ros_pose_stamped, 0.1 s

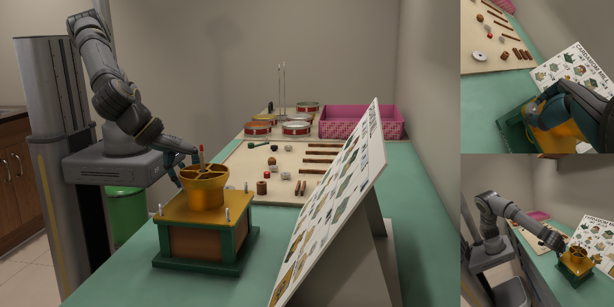R 395 -335 915, 7 3 -100, 94 33 8, 9, tips 14 25 103, 12 57 104, 5 37 59. Base. Camera 707 -1046 1203, -28 92 -29, 96 27 -6
pose: {position: {x: 0.3948, y: -0.3351, z: 0.9154}, orientation: {x: 0.577, y: 0.816, z: 0.033, w: 0.019}}
gripper: {position: 0.0091}
thumb: {thumb_x: 0.0139, thumb_y: 0.0249, thumb_z: 0.1032}
index: {index_x: 0.0125, index_y: 0.0566, index_z: 0.1045}
middle: {middle_x: 0.0054, middle_y: 0.0366, middle_z: 0.0591}
base: {forward: 0.0000, left: 0.0000, turn_left: 0.000}

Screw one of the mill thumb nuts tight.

pose: {position: {x: 0.3945, y: -0.3351, z: 0.9161}, orientation: {x: 0.577, y: 0.816, z: 0.033, w: 0.019}}
gripper: {position: 0.0000}
thumb: {thumb_x: 0.0178, thumb_y: 0.0596, thumb_z: 0.0842}
index: {index_x: 0.0204, index_y: 0.0187, index_z: 0.0825}
middle: {middle_x: 0.0055, middle_y: 0.0366, middle_z: 0.0547}
base: {forward: -0.0001, left: 0.0000, turn_left: 0.000}
